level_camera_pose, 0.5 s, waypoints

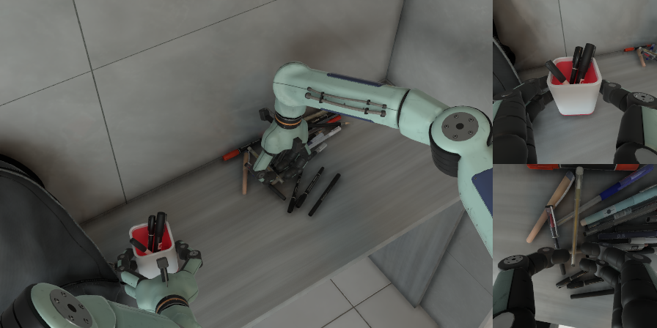R 75 1087 884, -8 99 -6, 82 10 57, 16, tips 0 -20 158, 15 18 160, -15 19 160. L -185 1033 631, -29 41 86, 95 0 32, 77, tips 0 51 176, 15 -49 178, -15 -49 178. Camera 1105, 0 76 65, 100 0 0
R519772471492599494582510557016t500500500i500500500m500500500 L454758408471541586595500532077t500500500i500500500m500500500

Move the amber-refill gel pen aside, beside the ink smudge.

R519773471491599494582511556016 L454758408471541586595500532063t500484498i500512499m500512499
